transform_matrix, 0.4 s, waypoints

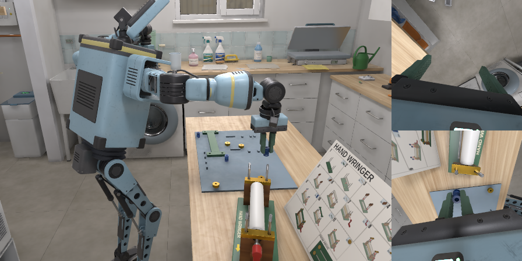R 142 -766 217, 0 0 -100, -83 55 0, 17. L 388 304 335, 0 0 -100, 0 100 0, 110. Base. Camera -684 -1320 689, 62 69 -38, 74 -67 -1
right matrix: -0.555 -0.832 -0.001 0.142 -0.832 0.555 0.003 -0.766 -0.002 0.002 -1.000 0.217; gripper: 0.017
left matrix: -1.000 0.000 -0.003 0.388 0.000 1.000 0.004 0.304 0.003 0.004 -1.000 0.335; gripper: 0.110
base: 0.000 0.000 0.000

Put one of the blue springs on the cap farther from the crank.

right matrix: -0.607 -0.795 -0.001 0.111 -0.795 0.607 -0.004 -0.794 0.004 -0.002 -1.000 0.218; gripper: 0.000
left matrix: -1.000 0.000 -0.003 0.388 0.000 1.000 0.005 0.304 0.003 0.005 -1.000 0.335
